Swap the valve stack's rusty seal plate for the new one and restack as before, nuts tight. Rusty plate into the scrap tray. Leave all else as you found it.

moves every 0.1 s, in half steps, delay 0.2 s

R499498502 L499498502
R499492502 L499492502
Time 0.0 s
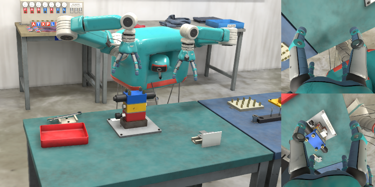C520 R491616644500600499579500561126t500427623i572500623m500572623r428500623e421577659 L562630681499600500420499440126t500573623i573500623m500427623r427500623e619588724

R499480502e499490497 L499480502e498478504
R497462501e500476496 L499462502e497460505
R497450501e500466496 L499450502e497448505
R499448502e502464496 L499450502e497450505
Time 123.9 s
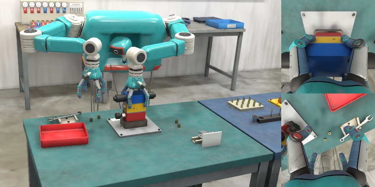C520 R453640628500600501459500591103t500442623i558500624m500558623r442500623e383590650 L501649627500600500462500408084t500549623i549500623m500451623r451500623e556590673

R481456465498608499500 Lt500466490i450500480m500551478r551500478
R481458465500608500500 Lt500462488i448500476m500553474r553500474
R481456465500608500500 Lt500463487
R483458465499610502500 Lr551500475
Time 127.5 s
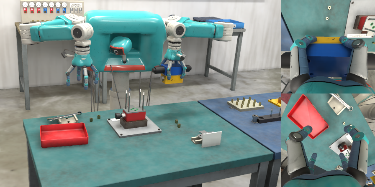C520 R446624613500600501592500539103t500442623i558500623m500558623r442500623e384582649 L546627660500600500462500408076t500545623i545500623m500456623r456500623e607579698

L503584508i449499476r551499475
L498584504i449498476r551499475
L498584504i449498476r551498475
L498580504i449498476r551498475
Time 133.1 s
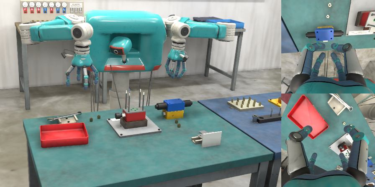C520 R446624613500600501592500539103t500442623i558500623m500558623r442500623e384582649 L545625660493600500454497411025t500519623i519500623m500481623r481500623e609578699

L443512513497528530500e500508500
L436508514495530533500e499510497
L430506518494534537500e501510498
L425504518491534542500e501508498
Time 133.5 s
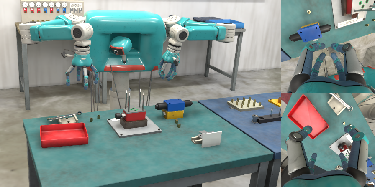C520 R446624613500600500592500539103t500442623i558500623m500558623r442500623e384582649 L532628662473596502438484423026t500519623i519500623m500481623r481500623e609579699

L423498519488534545500e501510498
Re497496501 L423490519484532548500e502516501
L421484518481530551500e502518501
Re500494500 L422478514475524552500e502516501
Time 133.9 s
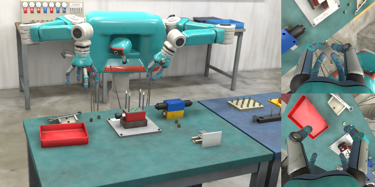C520 R446624613500600501592500539103t500442623i558500623m500558623r442500623e384582649 L515628666444583505430456443026t500519623i519500623m500481623r481500623e608582698

L426474511473520553500e502518501
L433470506468514553500e502520501
L441462499464506552500e502516501
L450462494464498549500e498518499
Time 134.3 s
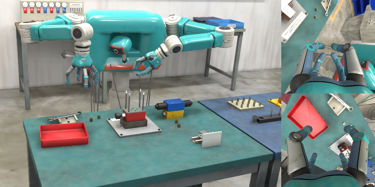C520 R446624613500600500592500539103t500442623i558500623m500558623r442500623e384581649 L499622668417556501447423466026t500519623i519500623m500481623r481500623e608585698

L461458484461490546500e498514499
L474462476459482540500e498516499
L486468469458474533500
L497472465459468525500e498518499
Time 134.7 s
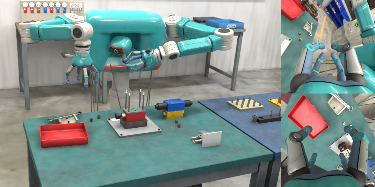C520 R446624613500600501592500539103t500442623i558500623m500558623r442500623e384582649 L490614664404524485477403489026t500519623i519500623m500481623r481500623e607588698

L507480461462464520500e498518499
L520490458464458512500e496522500
L530498459465454503500e497520501
L538508462471452495500e498514499
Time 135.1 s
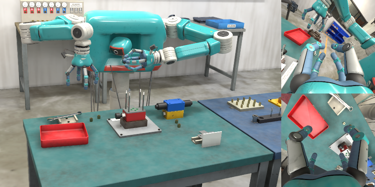C520 R446624613500600500592500539103t500442623i558500623m500558623r442500623e384581649 L491609655410502456492401514026t500519623i519500623m500481623r481500623e607592697

L543514465475452488500e498516499
L548518469477454483500e497518501
L551524476482456478500e497516501
L555526482487458476500e497512501
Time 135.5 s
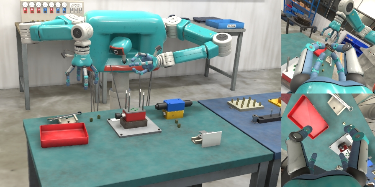C520 R446624613500600501592500539103t500442623i558500623m500558623r442500623e384582649 L501612647430496428477406527026t500519623i519500623m500481623r481500623e606595698

L555528486490460473500e497512501
L553526492493462472500
L548526496495468473500
L545524499497472474500
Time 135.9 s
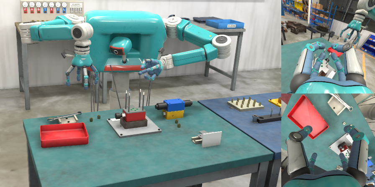C520 R446624613500600500592500539103t500442623i558500623m500558623r442500623e384581649 L513619643454501411453415523026t500519623i519500623m500481623r481500623e606597698

L539520501499476475500
L533516505501480478500
L526512506501484483500
L520508505500488487500
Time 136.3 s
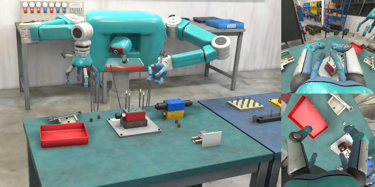C520 R446624613500600500592500539103t500442623i558500623m500558623r442500623e384581649 L522624642472507404435425514026t500519623i519500623m500481623r481500623e606598697

L512504503499494493500
L505502503499496497500
hold
L499496502500500500500
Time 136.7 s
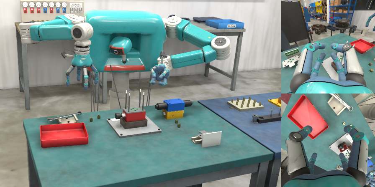C520 R446624613500600500592500539103t500442623i558500623m500558623r442500623e384581649 L525626643478508403430429510026t500519623i519500623m500481623r481500623e605599697

hold
hold
hold
L485518513500494500500
L469540523501486498500
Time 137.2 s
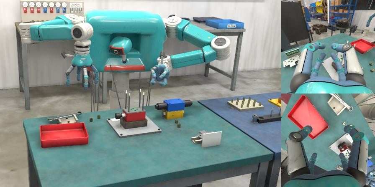C520 R446624613500600500592500539103t500442623i558500623m500558623r442500623e384581649 L525626643478509403430429510026t500519623i519500623m500481623r481500623e605599697

L456560532501484498500
L451568534500484500500
L443572533497486501500
L435570525497486501500
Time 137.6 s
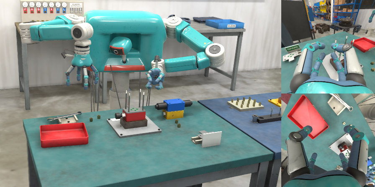C520 R446624613500600501592500539103t500442623i558500623m500558623r442500623e384581649 L519636647487509401429430502026t500519623i519500623m500481623r481500623e593615693

L429566511496490500500
L426558498496492500500
L433548493496494500500
L448534493496496500500
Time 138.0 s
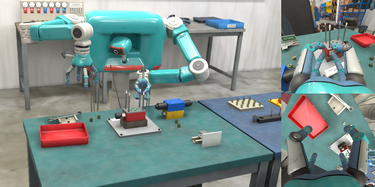C520 R446624613500600500592500539103t500442623i558500623m500558623r442500623e384581649 L505651650497507400429429497026t500519623i519500623m500481623r481500623e574632693

L470518497498498499500
hold
hold
hold
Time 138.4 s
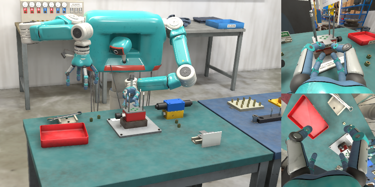C520 R446624613500600500592500539103t500442623i558500623m500558623r442500623e384581649 L496658649500505400429429496026t500519623i519500623m500481623r481500623e565636694

hold
L500498480
L501500461
L503500457
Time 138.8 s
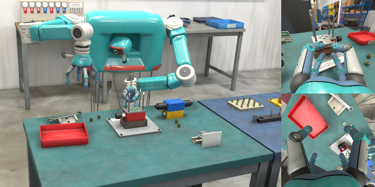C520 R446624613500600500592500539103t500442623i558500623m500558623r442500623e384581649 L496658647500505400429429497026t500519623i519500623m500481623r481500623e565636694

L501498465
L500498471
L500498476
L501498485
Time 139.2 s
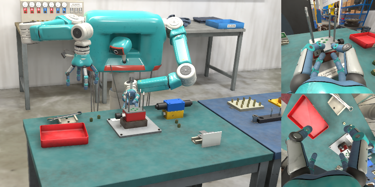C520 R446624613500600500592500539103t500442623i558500623m500558623r442500623e384581649 L496658639500505400429429496026t500519623i519500623m500481623r481500623e565634692

hold
L499496502
Lt500495500i496500500m500504500r504500500
Li495500500m500505500r505500500
Lt500494500i495500500m500505500r505500500
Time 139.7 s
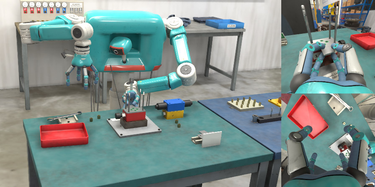C520 R446624613500600500592500539103t500442623i558500623m500558623r442500623e384581649 L496658637500505400429429496025t500519623i519500623m500481623r481500623e565633691

Lt500494500i495500500m500505500r505500500
Lt500495500i495500500m500505500r505500500
Li495500500m500505500r505500500
Lt500500499i494500500m500506500r506500500
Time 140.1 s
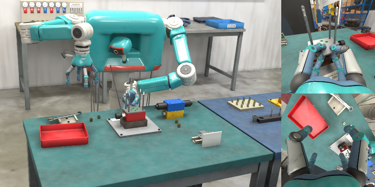C520 R446624613500600500592500539103t500442623i558500623m500558623r442500623e384581649 L496658637500505400429429496013t500513624i514500623m500486623r486500623e565633691

Li494500500m500506500r506500500
Li499500499m500506499r506500499
Lt500491496i488500493m500511494r510500494
Lt500478487i470500477m500527478r527500478
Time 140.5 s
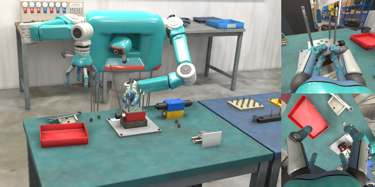C520 R446624613500600500592500539103t500442623i558500623m500558623r442500623e384581649 L496658637500505400429429496009t500512623i511500625m500490624r491500624e565633691

Lt500470477i460500461m500537462r537500462
Lt500475482i465500468m500533469r533500470
Lt500474479i462500463m500535465r535500465
Lt500472476i460500457m500537459r537500460
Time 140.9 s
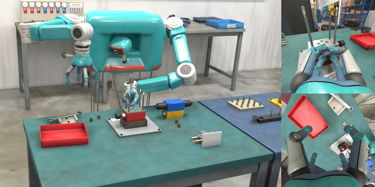C520 R446624613500600500592500539103t500442623i558500623m500558623r442500623e384581649 L496658637500505400429429497002t500508622i509500623m500493623r493500622e565633691

Lt500471474i459500454m500538456r538500457
Lt500471475
hold
L499490502
L499480502
L499470502t500473478i461500458m500537460r537500461
L499464502t500476481i463500463m501535465r534500466
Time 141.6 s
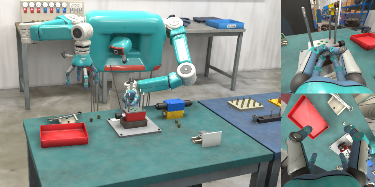C520 R446624613500600501592500539103t500442623i558500623m500558623r442500623e384582649 L496657637500505400429429496002t500508622i509500623m500493622r493500622e565632691

L501444503t500478484i465500468m501532470r532500471
L499424502t500475480i462500462m501535464r535500465
L499412502t500473477i460500456m501538458r537500459
L505410503t500471476i459500454m501539456r538500457
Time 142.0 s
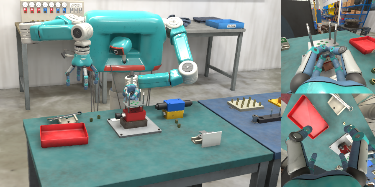C520 R446624613500600501592500539103t500442623i558500623m500558623r442500623e384581649 L496646637500506400429429496002t500508622i509500623m500493623r493500622e567628688

L524422511
L551442522
L581468534
L596488541500498500500
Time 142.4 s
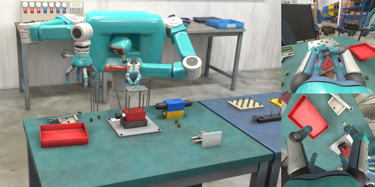C520 R446624613500600501592500539103t500442623i558500623m500558623r442500623e384581649 L502630639499505400429429497002t500508622i509500623m500493623r493500622e573621686

L593510551
L579526557
L553544565e551530555
L531558570e531558566
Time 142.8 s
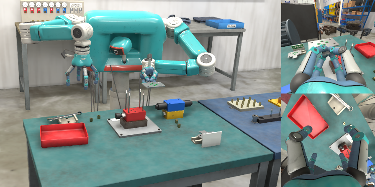C520 R446624613500600501592500539103t500442623i558500623m500558623r442500623e384581649 L521632649500506400429429496002t500508622i509500623m500493623r493500622e592619695

L519566571e524574580
L519566568e520562576
L517556559e515540558
L512542545e511530547
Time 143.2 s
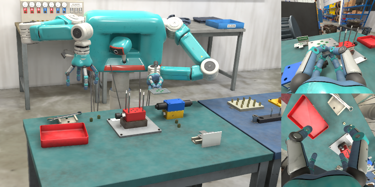C520 R446624613500600501592500539103t500442623i558500623m500558623r442500623e384581649 L526646664500505400429430496002t500508622i509500623m500493623r493500622e597632710

L506522525e507520532
Lt501472477i459500453m501539455
hold
hold
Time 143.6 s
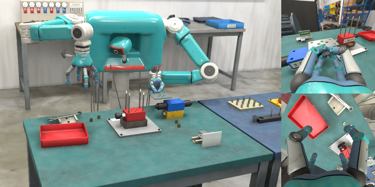C520 R446624613500600500592500539103t500442623i558500623m500558623r442500623e384581649 L528652670500505400429430496002t500508622i509500623m500493623r493500622e599637717

hold
R522498510495500497500t500496500i504500500m500504500r496500500 L521500508
R547498522490500498500i505500500 L545504512498498499500
R577498534490500498500t500496500r496500500 L563506517
R597498539491500496500 L566508516498498499500
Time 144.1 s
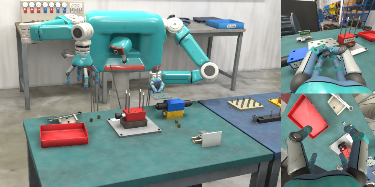C520 R449624614501600498592500539106t500440623i559500624m500560623r441500623e385582649 L531652670501505400429430496002t500508622i509500623m500493623r493500622e602634719

R606500541489500495500 L549510512
R611500546489500495500 L529514509498498499500t501472477m501539455
R611498546491500496500 L513516506m501539455
R611500546491500496500 L505516503t501478484i465500467m501533468r532500470
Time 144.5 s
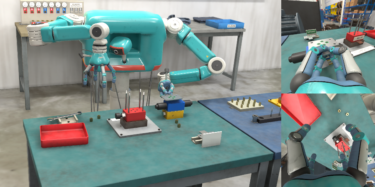C520 R469624622504599491592500539111t500437623i562500624m500562623r438500624e400583644 L543655673502504400429430496002t500508622i509500623m500493623r493500622e610629725

R609504545489500495500 L500510500t500492496i485500492m501514492r513500492
R598512542491500496500 Lt500501500i501500500m500499500r499500500
R564542528495500497500 Lt500502500i502500500m500498500r498500500
R527572513 Lt500503500i504500500m500497500r497500500
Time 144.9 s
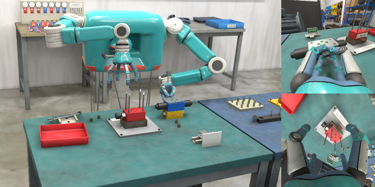C520 R493626632507598484592500539111t500437623i562500624m500562623r438500624e419583643 L544658673502504400428430496003t500509622i509500623m500492623r493500623e610630726

R505590504 Lt500503499i504500499m500497499r497500499
R499590502 Lt500510500i510500499m500490499r490500499
R499574502 Lt500511500i508500500m500488499r488500500
R499554502 Lt500506501
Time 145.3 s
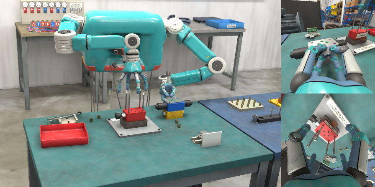C520 R499641634507598483592500539111t500437623i562500624m500562623r438500624e422593644 L544658673503504400428430496011t500513622i513500623m500489623r489500623e610630726

R497528501 Lt500501501i502500501m500496501r496500501
R499508502 Lm500500501
Lr502500500
hold
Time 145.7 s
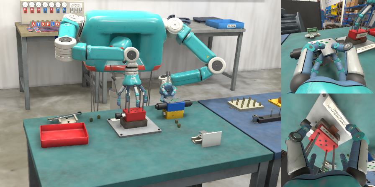C520 R499651634508598483592500539111t500437623i562500624m500562623r438500624e422597645 L544658673502504400428430496029t500520623i520500623m500479623r479500623e610630726

R500500500 Lr501500500
R500512496
R502528492
R503534493
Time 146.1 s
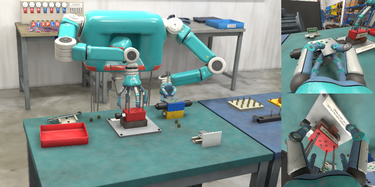C520 R499653634508598483592500539111t500437623i562500624m500562623r438500624e422598645 L544658673502504400428430496027t500520623i520500623m500480623r480500623e610630726

R504532497498500499500
R500528500
R499526502
R500514500
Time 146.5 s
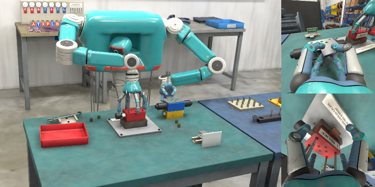C520 R500660633508598482592500539111t500437623i562500624m500562623r438500624e423602646 L544658673503504400428430496027t500520623i520500623m500480623r480500623e610630726

hold
hold
Rt500506500i497500500m500495500r503500500
Ri496500500r504500500
Rm500495500
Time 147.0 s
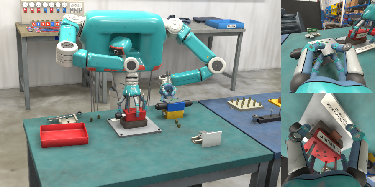C520 R500662633508598482592500539110t500438623i562500624m500561623r438500624e423603646 L544658673502504400428430496027t500520623i520500623m500480623r480500623e610630726

Ri496500500m500495500r504500500
Rt500501500i496500500m500494500r504500500
R499498502t500501500i496500500r504500500
Rt500502500i496500500m500495500r504500500
Rt500503500i496500500m500494500r504500500
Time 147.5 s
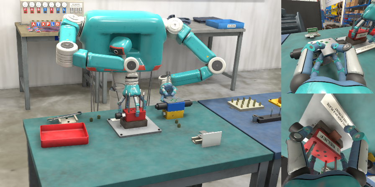C520 R500662633508598482592500539097t500443623i557500623m500554623r443500623e423603646 L544658673503504400428430496027t500520623i520500623m500480623r480500623e610630726

Rt500503500i496500500r499500500
Rt500503500i496500500m500499500
Rt500503500i496500500
Rt500503500i496500500
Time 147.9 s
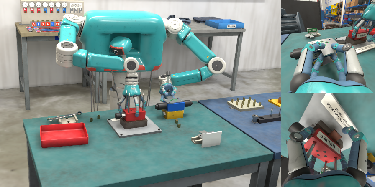C520 R500662633508598482592500539091t500446623i553500623m500551623r444500623e423603646 L544658673503504400428430496027t500520623i520500623m500480623r480500623e610630726

Rt500503500i496500500
Rt500503500i495500500
Rt500498500
Ri495500500
Ri495500500
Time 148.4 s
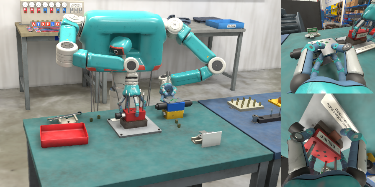C520 R500662633508598482592500538089t500449623i547500623m500551623r443500623e423603646 L544658673502504400428430496027t500520623i520500623m500480623r480500623e610630726

Ri495500500
Ri495500500
Ri495500500
Ri495500500
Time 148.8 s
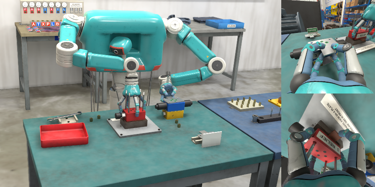C520 R500662633508598482592500538091t500447623i542500623m500551623r443500623e423603646 L544658673502504400428430496027t500520623i520500623m500480623r480500623e610630726

Ri495500500
Ri495500500
Ri494500500
Ri494500500
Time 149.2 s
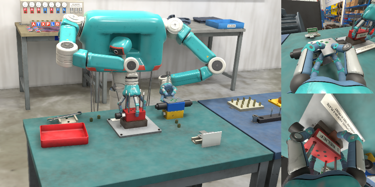C520 R500662633508598482592500539091t500447623i536500623m500551623r443500623e423603646 L544658673502504400428430496027t500520623i520500623m500480623r480500623e610630726

Ri494500500
Ri494500500
Ri494500500
Ri494500500
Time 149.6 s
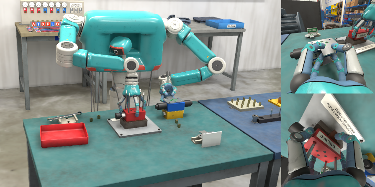C520 R500662633508598482592500539091t500447623i530500623m500551623r443500623e423603646 L544658673502504400428430496027t500520623i520500623m500480623r480500623e610630726

Ri494500500
Ri494500500
Ri494500500
Ri494500500
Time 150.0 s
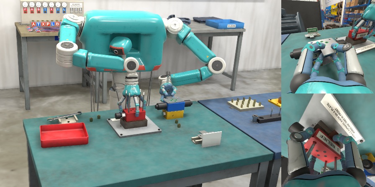C520 R500662633508598482592500539091t500447623i523500624m500551623r443500623e423603646 L544658673502504400428430496027t500520623i520500623m500480623r480500623e610630726

Ri494500500
Ri494500500
Ri494500499
Ri494500499
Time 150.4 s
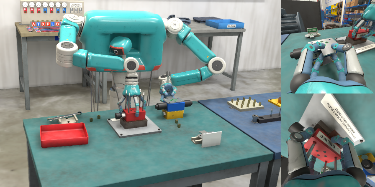C520 R500662633508598482592500539091t500447623i517500624m500551623r443500623e423603646 L544658673502504400428430496027t500520623i520500623m500480623r480500623e610630726

Rt500503500i497500499
Rt500518498i480500488m500477497r523500499
Rt500533493i466500472m500457488r545500491
Rt500542487i459500457m500445476r558500480
